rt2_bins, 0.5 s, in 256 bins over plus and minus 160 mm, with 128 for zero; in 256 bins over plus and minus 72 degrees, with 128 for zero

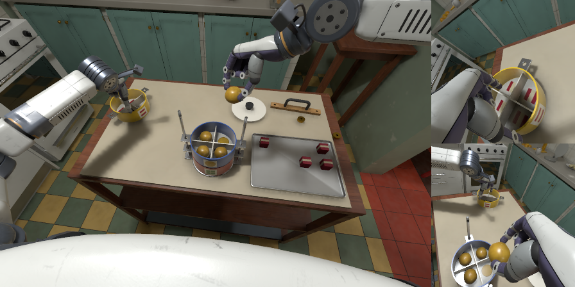R 477 9 305, -27 28 -92, 69 72 2, 19, tips 15 23 124, 15 70 125, 6 45 63, -10 42 56, -22 42 51. L 618 417 92, 1 0 -100, -87 -49 0, 60, tips 15 4 125, 15 -98 126, 6 -43 74, -10 -40 66, -21 -39 59. Base. Head 7 56. Camera 120 9 602, 56 7 -83, 13 -99 0

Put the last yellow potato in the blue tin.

0 129 139 38 128 128 126 243 128 128 128 128 128 128 128 128 128 128 128 128 128 128 128 128 128 128 128 128 128 96 128 128 128 128 128 128 128 128 128 128 128 128 128 128 128 128 128 128 128 128
